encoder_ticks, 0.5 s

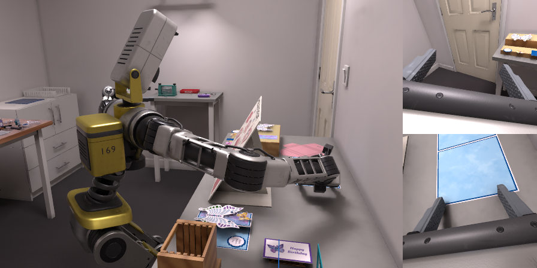R joints 70 79 -82 83 -41 44 -68, 523 -394 15, 58 57 -58, 70 -71 0, 90. L joints -5 43 71 107 -82 79 -54, 349 537 219, 96 -26 -7, -27 -90 -34, 110. Torso joints 284. Base. Camera -340 -1056 488, 51 81 -28, 84 -54 -2
2845,2952,1116,2993,1576,2548,1272,90,1992,2540,2858,3262,1116,2948,1439,110,284,0,0,2048

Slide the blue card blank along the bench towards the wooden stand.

2848,2935,1115,2985,1565,2542,1283,90,1993,2540,2856,3262,1116,2947,1440,110,284,0,0,2048
